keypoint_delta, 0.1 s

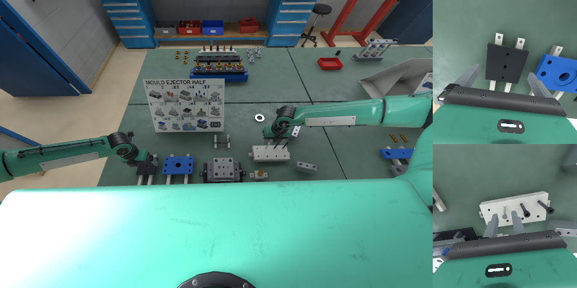R 278 658 370, -1 100 0, 100 1 2, 30. L -367 690 265, 1 100 0, 100 -1 3, 110. Base. Head -2 61. Camera 751, 0 88 48, 100 0 0

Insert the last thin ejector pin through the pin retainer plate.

R499500500531500501471499500 L500500500500500500500500500 B500500500
